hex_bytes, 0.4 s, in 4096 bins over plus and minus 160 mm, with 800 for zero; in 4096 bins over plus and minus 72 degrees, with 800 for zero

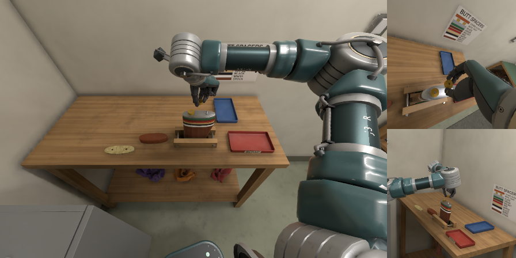R 26 330 432, -2 100 2, 56 0 83, 18, tips 15 29 124, 24 63 126, 6 61 125, -10 43 56, -22 41 51. Base. Head -18 48. Camera 1368, 0 75 66, 100 -1 0

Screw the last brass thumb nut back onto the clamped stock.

6C28408D47FB7F884BF688038147F37FB7E97F28008008008007FD81C80C7F381B800800800800800
